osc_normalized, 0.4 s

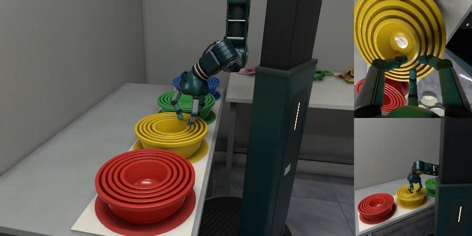R 87 251 117, 15 7 -99, -90 -40 -16, 28, tips 0 -23 152, 19 11 152, -19 11 152. Base. Camera -461 904 495, 62 -67 -40, -74 -67 -1

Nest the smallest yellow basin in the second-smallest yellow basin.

[0.098, 0.057, 0.486, -0.041, 0.103, 0.082, -0.01, 0.000, -0.142, 0.001, 0.124, 0.069, 0.000, -0.124, 0.069, 0.000, 0.000, 0.000, 0.000]
